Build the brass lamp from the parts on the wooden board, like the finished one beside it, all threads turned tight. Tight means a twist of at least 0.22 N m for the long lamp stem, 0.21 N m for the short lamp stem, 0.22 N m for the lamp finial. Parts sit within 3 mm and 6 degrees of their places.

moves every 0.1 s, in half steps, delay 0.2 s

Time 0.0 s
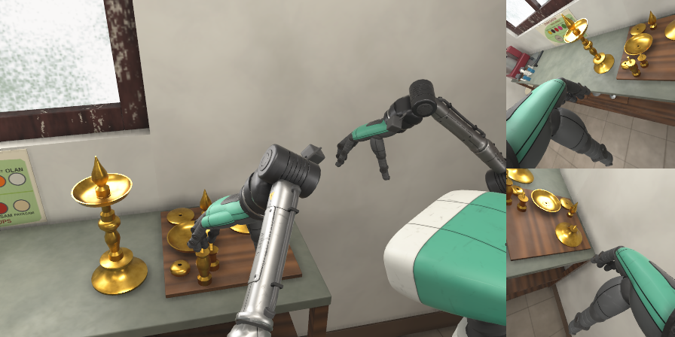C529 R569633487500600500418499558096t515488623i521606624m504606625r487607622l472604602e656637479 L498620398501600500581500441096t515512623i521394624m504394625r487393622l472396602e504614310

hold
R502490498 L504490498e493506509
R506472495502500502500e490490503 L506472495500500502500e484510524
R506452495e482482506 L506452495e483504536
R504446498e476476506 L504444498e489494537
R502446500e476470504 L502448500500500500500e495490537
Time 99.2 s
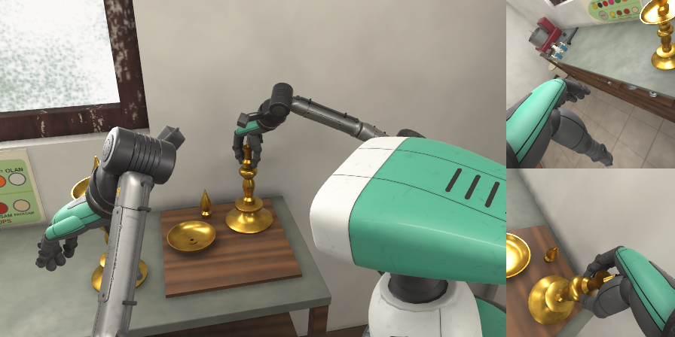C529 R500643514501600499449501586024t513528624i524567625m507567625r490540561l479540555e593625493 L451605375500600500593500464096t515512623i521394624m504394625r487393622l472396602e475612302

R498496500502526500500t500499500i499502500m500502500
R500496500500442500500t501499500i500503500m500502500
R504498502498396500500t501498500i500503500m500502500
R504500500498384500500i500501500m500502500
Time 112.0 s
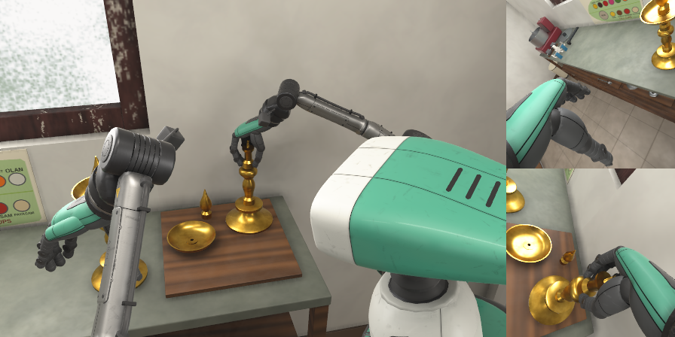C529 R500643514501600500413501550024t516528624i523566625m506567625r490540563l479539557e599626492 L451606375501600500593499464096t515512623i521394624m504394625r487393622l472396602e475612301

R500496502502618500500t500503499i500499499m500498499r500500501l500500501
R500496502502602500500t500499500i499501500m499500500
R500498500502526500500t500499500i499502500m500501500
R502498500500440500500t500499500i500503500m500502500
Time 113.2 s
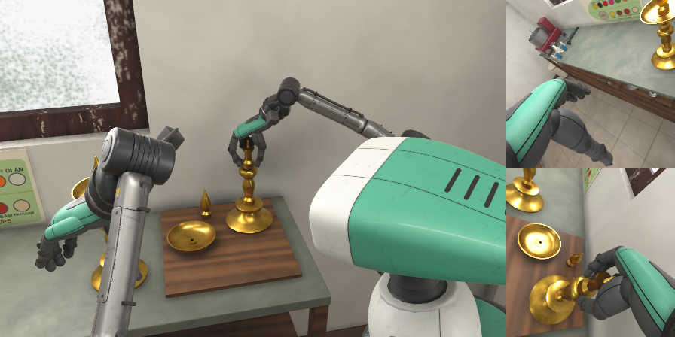C529 R501643514502600500401502513031t515524624i523570625m506571626r490540564l479539558e599626492 L451606375501600500593499464096t515512623i521394624m504394625r487393622l472396602e475612301

R500498500500476502500i500499500m500499499
R500498500502560500500t499507498i500499499m500498499r500500499l500500499
R500500500502606500500t499512497i500497499m500496498r500500497l501500497
R500498498502614502500t501512497i500496499m500494498
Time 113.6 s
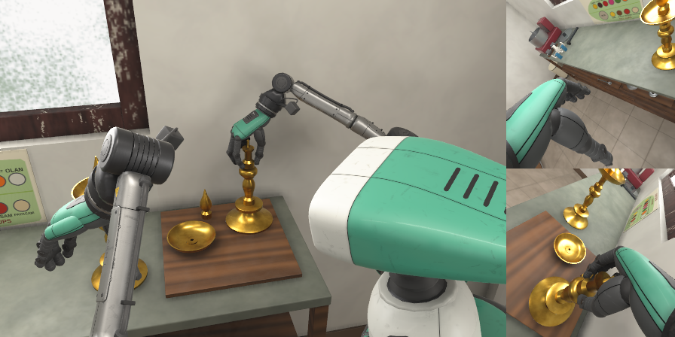C529 R501643515502600500402502481026t515527625i523568625m506568625r490540566l478539559e595625492 L451606376501600500593499464096t515512623i521394624m504394625r487393622l472396602e475612301

R498498500502616502500t502513496i499495498m500492497r500500497l501501497
R498498500502618500500t503513496r500500497
R498496500502618500500t502514496i499494498m499491497r500500497l500500498
R498496500502616500500t501511497i499495499m499493498l500500498
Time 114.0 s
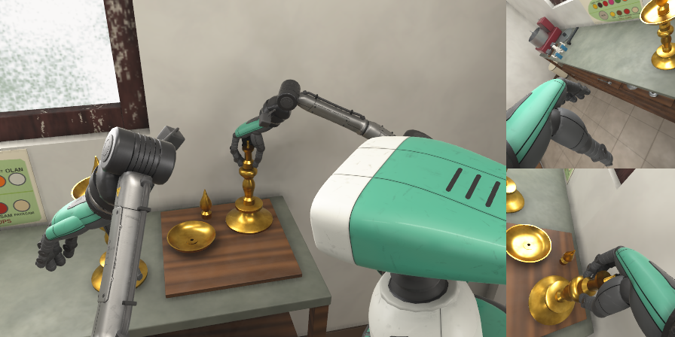C529 R500643514501600500419501559024t515528624i523567624m507567625r490540562l479540556e599626492 L451606375501600500593499464096t515512623i521394624m504394625r487393622l472396602e475612301

R498496500502616500500t500504499i500498500m500498499r500500501l501500500e422480507 Le498500500
R500496502502602500500t500499500i500501500m501501500l500500501
R500496500502526500500t500499500i500502500m501502500
R500498500500442498500t500499500i500502500m500502500l500500501
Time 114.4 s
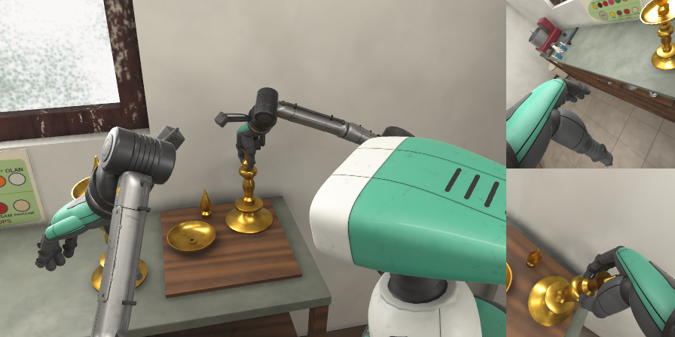C529 R500643514500600500477500597025t515527624i524567625m506568625r490540561l479540555e589624493 L451606375500600500593500464096t515512623i521394624m504394625r487393622l472396602e475612301

R504500500498396498500t500498500i500503500m500502500
R504500502498384500500i500501500m500502500
R502500500498382500500
R500500500496382500500t500498500r500500502l500500501
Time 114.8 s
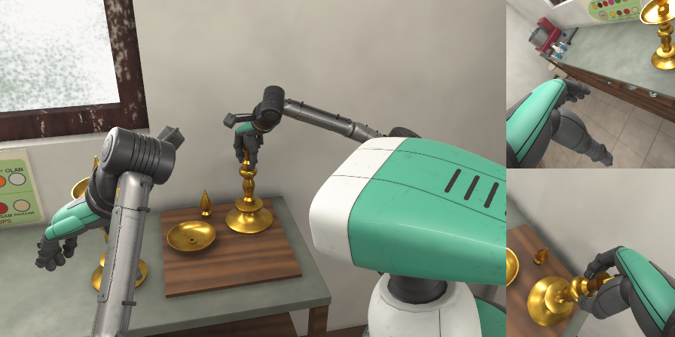C529 R500643514501600500442500582030t516525624i524570625m507570625r490540562l479540556e592625493 L452605375500600500593500464096t515512623i521394624m504394625r487393622l472396602e475612302

R500498500496382502500i500501500l500500502
R502498500496382502500t500503500i500500501m500497500r500500504l500499504
R502498500498382502500t500505500i500498501m500495500
R500500500498398502500i500497500
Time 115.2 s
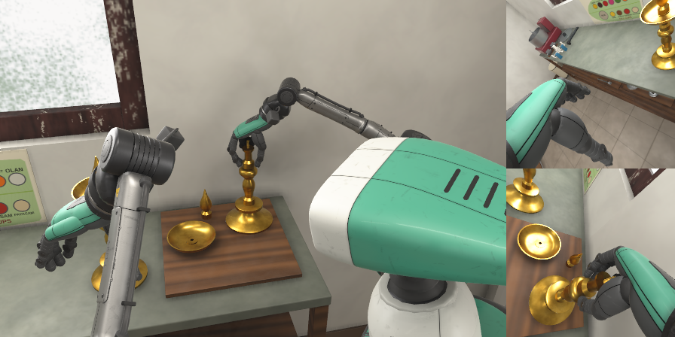C529 R501642514502600500400502502031t515524624i524570625m507571625r490540564l479539558e598626492 L451606375501600500593500464096t515512623i521394624m504394625r487393622l472396602e475612301

R498498500498476502500t500501500i500499500m499500500
R500500500500560500500t500507498i500498499m499498499r500501498l500500498
R502498498502606500500t500513497i499496499m500496498r500500497l501500497
R500498498502614500500t501514497i499495499m500494498r500500497
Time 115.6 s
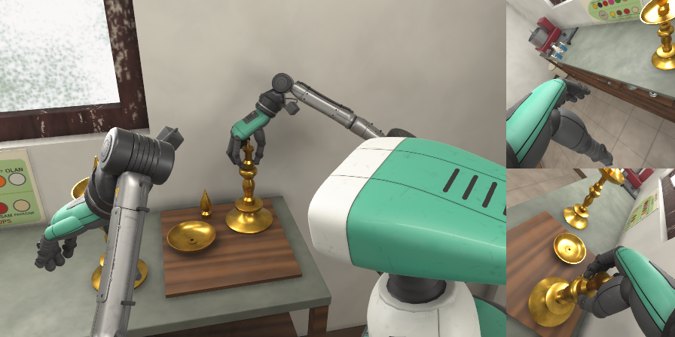C529 R500643515501600500402501481026t515527624i524568625m506568625r490540566l478539559e595626492 L451606376501600500593499464096t515512623i521394624m504394625r487393622l472396602e475612302

R498498498502616502500t502512497i499494499m500493498r500500497l501501497
R498498500502616500500t502514496i499492498m500491497r500500497
R498498500502618500500r500500497l500500498e463490507 Le498500500
R498498500502618500500t502511497i500494499m500493498l500500499
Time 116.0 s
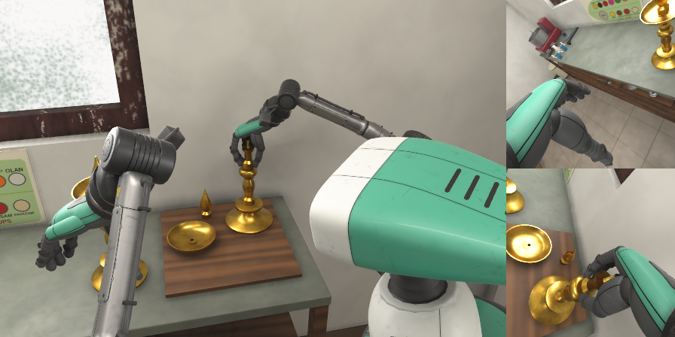C529 R500643514501600499419501558024t515529624i523567625m506568625r490540562l479540556e599626492 L451606375501600500593499464096t515512623i521394624m504394625r487393622l472396602e475612302

R498496500504618500500t501504500i500499500m500498500r500500501e420480509
R500498500504602498500t500499500i500501500m500501500l500500501
R500496500502526498500i499502500m500502500
R500500500500442498500t500499500i499502500m500502500
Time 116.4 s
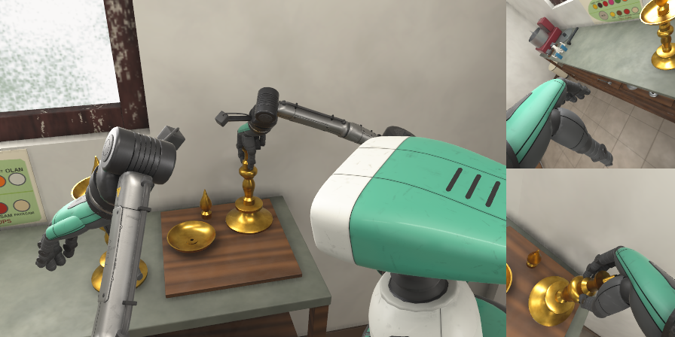C529 R500643514499600500477500597025t515527624i524567625m507568626r491540561l479540555e589624493 L451606375500600500593500464096t515512623i521394624m504394625r487393622l472396602e475612302

R504498502498394498500t500498500i500503500m500502500
R506498501498384500500t500498500
R502500500498382500500
R500502498498382502500t500498500r500500502l500500502
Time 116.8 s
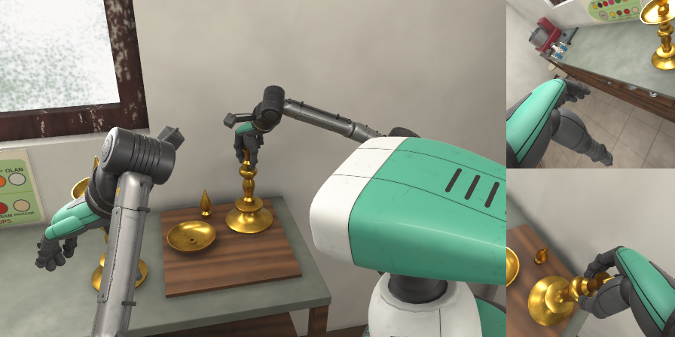C529 R501642514501600500434501575031t515525624i523570625m507571626r491540562l479539556e596626492 L452605375500600500593500464096t515512623i521394624m504394625r487393622l472396602e475612302

R500500500498382502500t500498500i500501500
R502498502498382502500t500503500i500498500m500497500r499500504l500500503
R500498500498382502500t500505500i500496500m500494500
R500498500498390502500i500496500r500500502e436488508 Le498500500
